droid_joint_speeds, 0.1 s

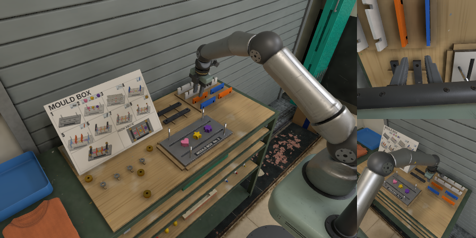R joints -10 52 -23 73 23 53 73, 707 -27 120, 13 1 -99, -99 -1 -13, 29. Torso joints 534. Camera -15 710 807, 59 -49 -64, -65 -76 0

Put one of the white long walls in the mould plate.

[0.49, 0.45, 0.06, -0.91, 0.05, 0.28, -0.19, 0.73, 0.000]
